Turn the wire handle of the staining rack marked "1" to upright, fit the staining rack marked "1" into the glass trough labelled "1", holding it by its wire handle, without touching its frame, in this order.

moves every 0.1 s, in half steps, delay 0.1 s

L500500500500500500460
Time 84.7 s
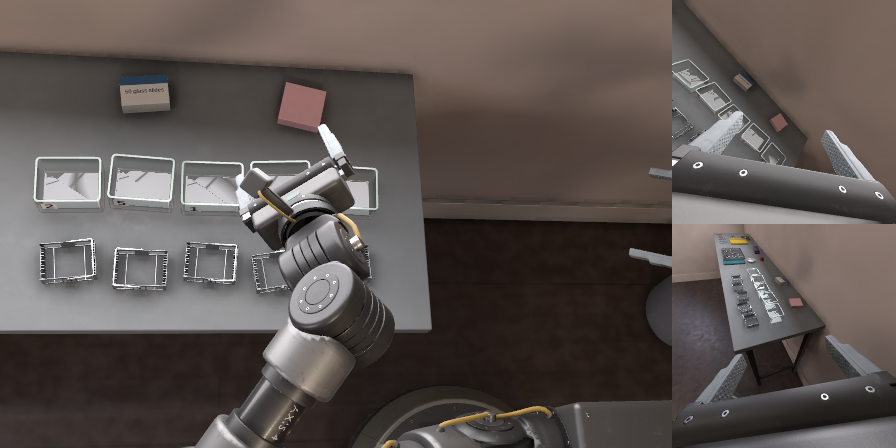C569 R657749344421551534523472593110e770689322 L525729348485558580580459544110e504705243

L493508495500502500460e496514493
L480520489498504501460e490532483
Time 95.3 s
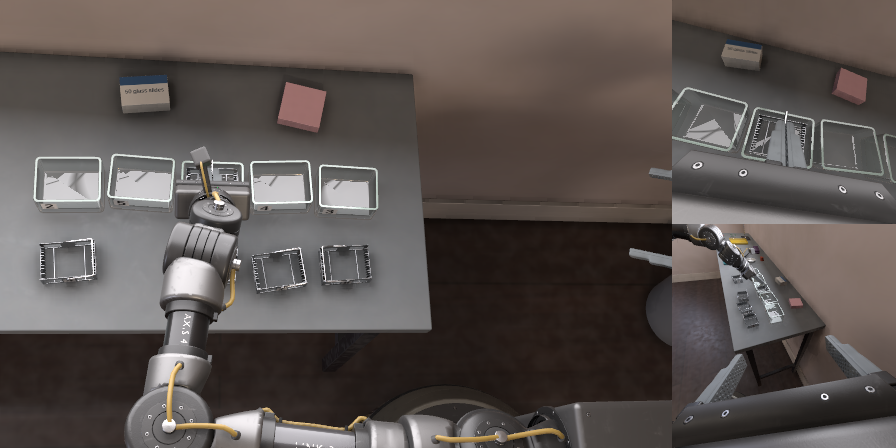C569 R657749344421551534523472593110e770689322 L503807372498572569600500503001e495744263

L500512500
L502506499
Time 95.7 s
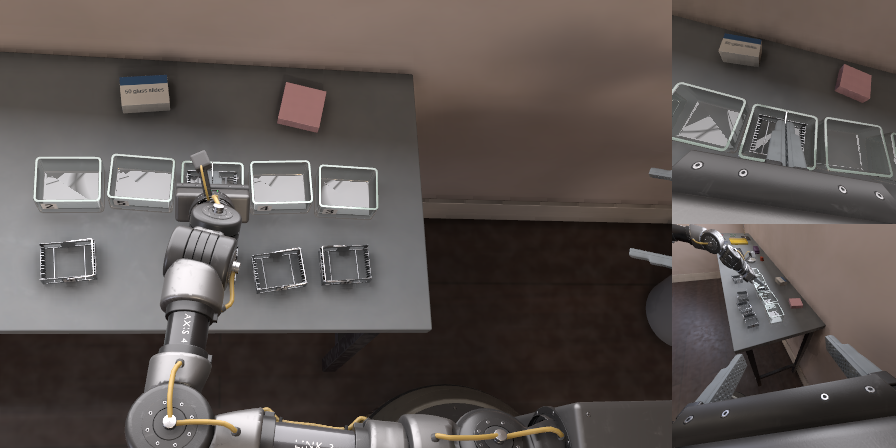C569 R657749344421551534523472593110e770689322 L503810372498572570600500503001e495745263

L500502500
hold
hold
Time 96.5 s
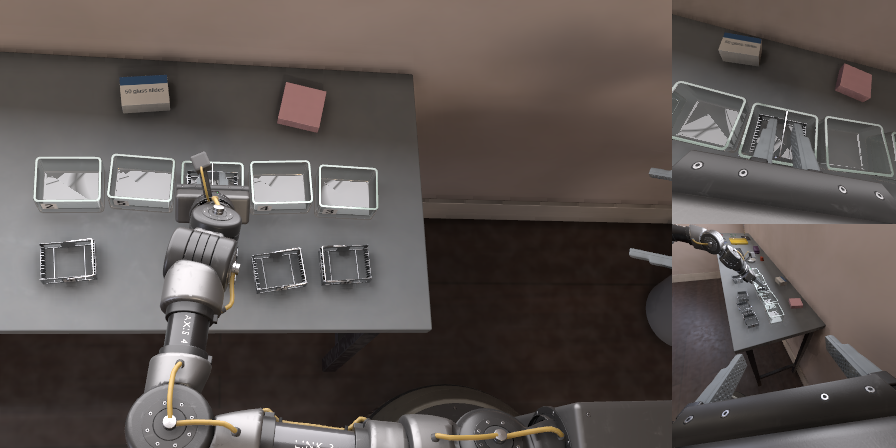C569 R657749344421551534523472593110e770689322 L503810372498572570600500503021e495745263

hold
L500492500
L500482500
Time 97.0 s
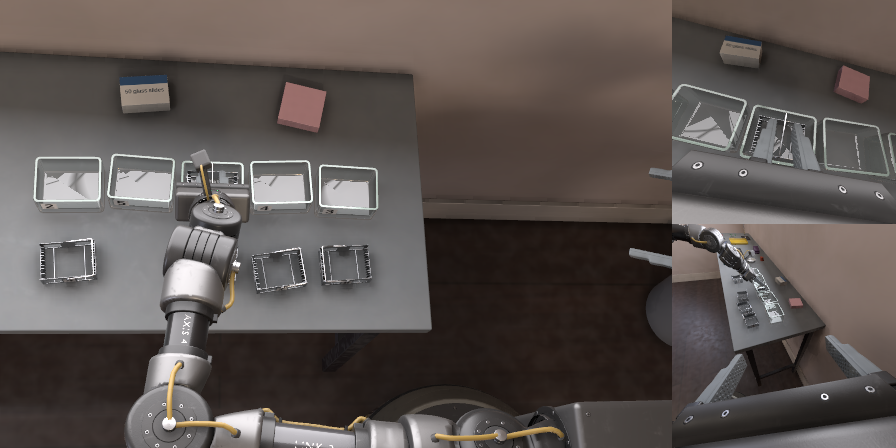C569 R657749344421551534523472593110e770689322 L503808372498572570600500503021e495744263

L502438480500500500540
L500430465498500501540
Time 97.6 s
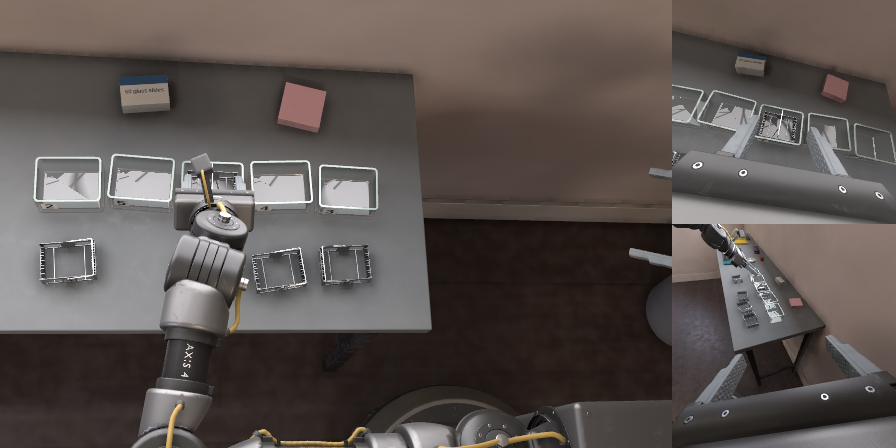C569 R657749344421551534523472593110e770689322 L504788360497572570600501503073e495738253

L502470460500502500530
L500490479
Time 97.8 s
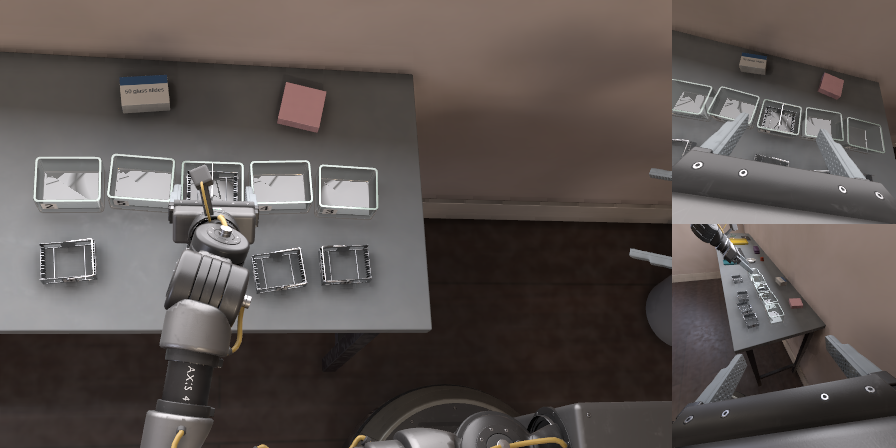C569 R657749344421551534523472593110e770689322 L504782353498572570600501503109e496736245

hold
hold
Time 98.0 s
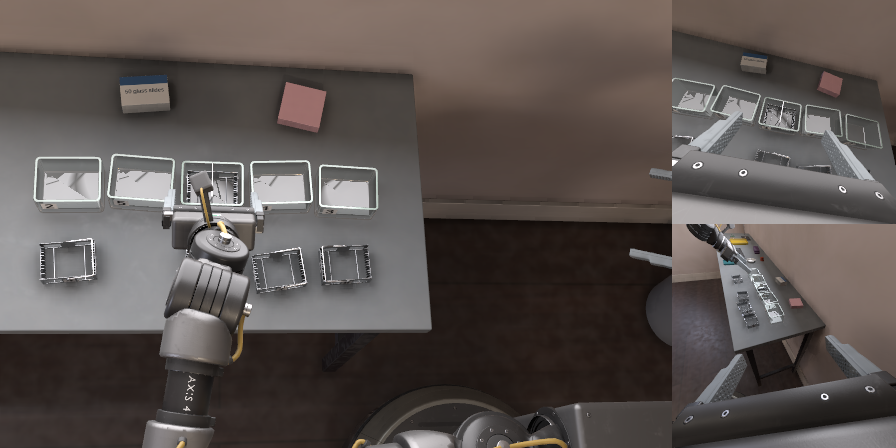C569 R657749344421551534523472593110e770689322 L504782353498572570600501503110e496736244

hold
L500498500
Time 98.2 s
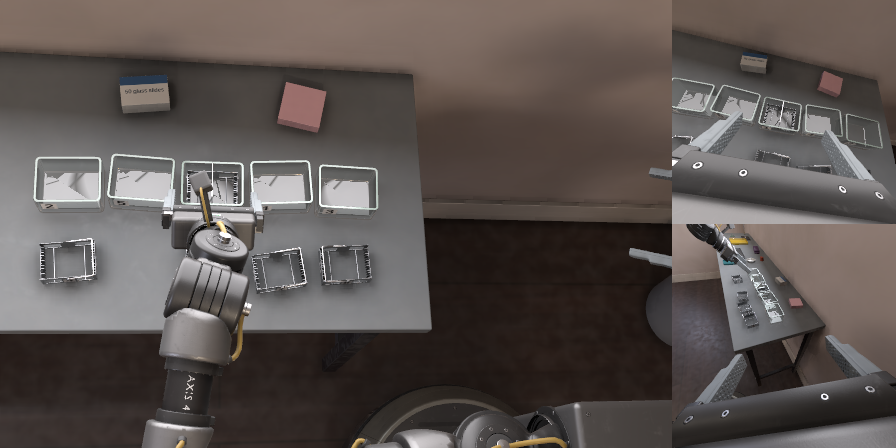C569 R657749344421551534523472593110e770689322 L504783353498572569600500502110e496736244

hold
hold
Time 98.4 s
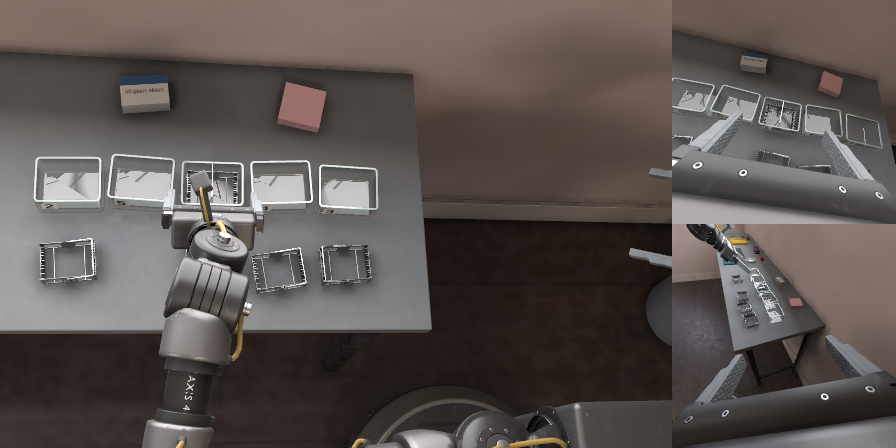C569 R657749344421551534523472593110e770689322 L504782353498572569600500502110e496736244

hold
hold
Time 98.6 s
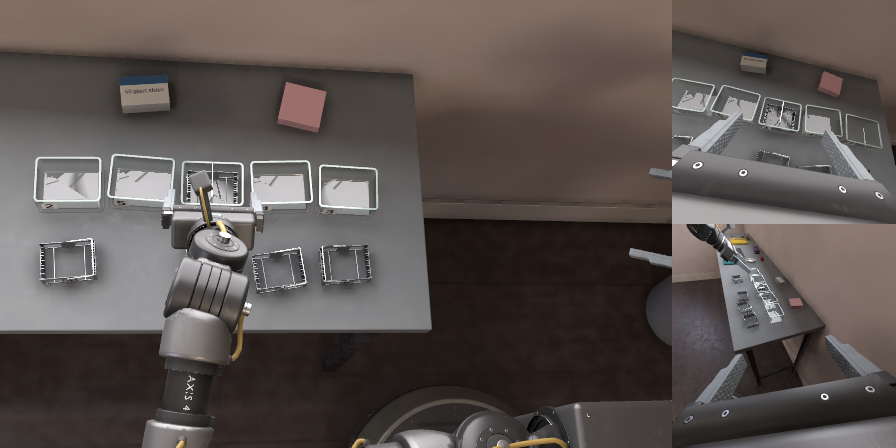C569 R657749344421551534523472593110e770689322 L504782353498572569600500502110e496736244

hold
hold
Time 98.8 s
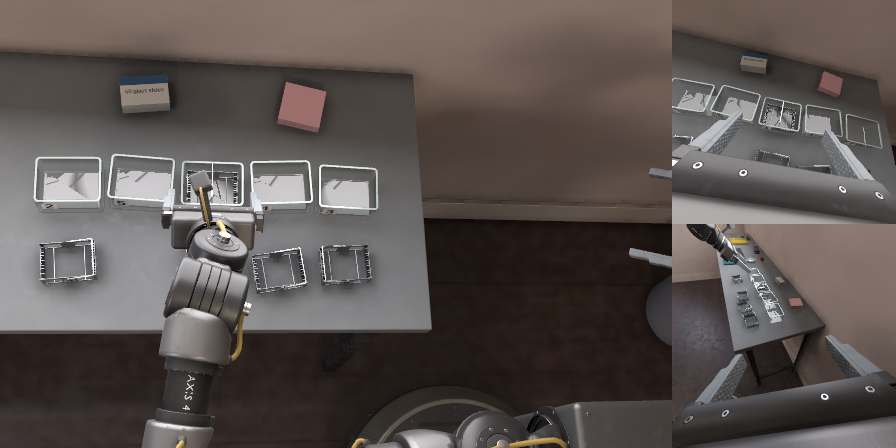C569 R657749344421551534523472593110e770689322 L504782353498572569600500502110e496736244

hold
hold
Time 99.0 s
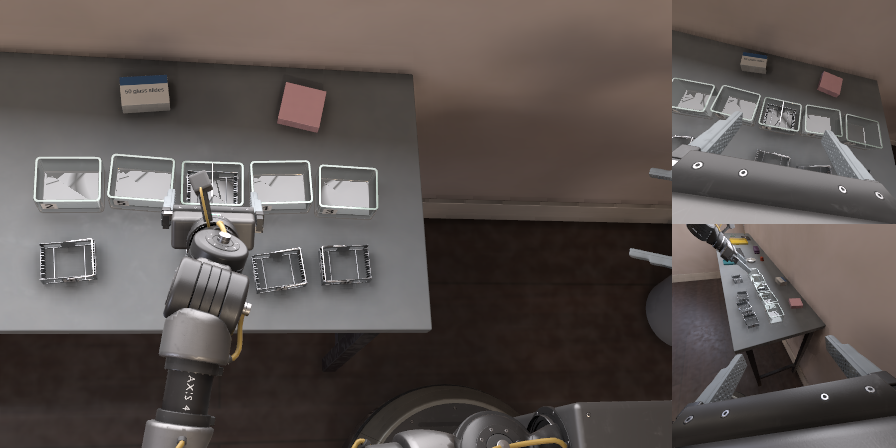C569 R657749344421551534523472593110e770689322 L504782353498572570600500502110e496736244

hold
hold
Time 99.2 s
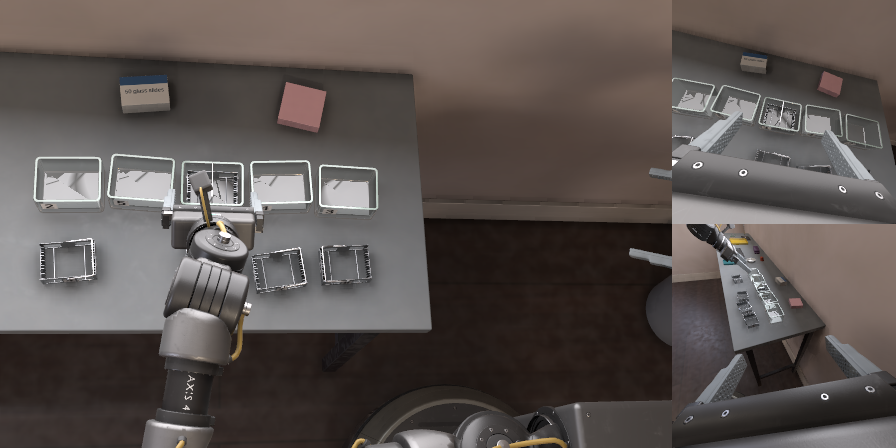C569 R657749344421551534523472593110e770689322 L504782353498572570600500502110e496736244

done
